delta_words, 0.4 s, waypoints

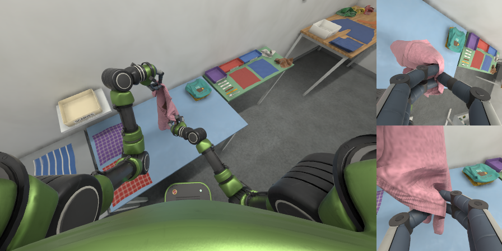R -81 702 429, -26 47 84, 94 -7 33, 0, tips 0 -4 141, 12 7 145, -12 8 145. L -142 474 493, 23 85 47, 62 -50 60, 0, tips 0 5 141, 12 -7 145, -12 -7 144. Base. Camera 1774, 0 88 48, 100 0 0

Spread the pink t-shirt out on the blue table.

R right 51 up 33 away 23 tipnear 2 cw 1 tipright 8t500512494i500488495m500488495 L right 30 down 18 away 59 tipaway 1 cw 3 tipleft 3t500488494i500512495m500511495 B500500500
